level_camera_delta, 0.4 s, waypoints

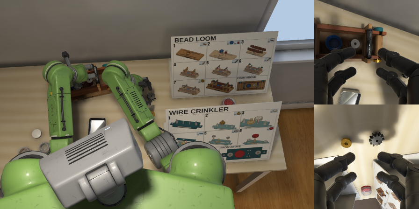R -49 1352 583, 39 92 9, 1 -10 100, 34, tips 18 -25 147, 18 25 146, -18 25 146, -18 -26 147. L -285 1291 640, 17 89 43, 93 -29 24, 34, tips 18 25 146, 18 -25 146, -18 -25 146, -18 25 147. Base. Camera 1469, 0 93 37, 100 0 0

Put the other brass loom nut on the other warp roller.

R515546455492463484501t500500500i500500500m500499500r500500500 L500500501500500500500i500500500m500500500r500500500 B499500500
